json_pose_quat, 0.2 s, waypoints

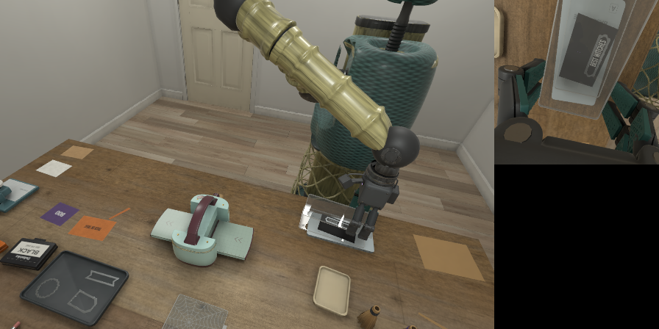R 604 -41 854, 0 0 -100, -99 10 0, 87. Camera 1115 -222 1370, -76 -19 -62, -29 96 5
{"arm": {"position": [0.604, -0.041, 0.854], "rotation": [0.000, 0.671, -0.742, 0.002], "gripper": 0.087}}

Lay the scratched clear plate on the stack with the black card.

{"arm": {"position": [0.600, -0.035, 0.834], "rotation": [0.000, 0.679, -0.734, 0.001], "gripper": 0.082}}
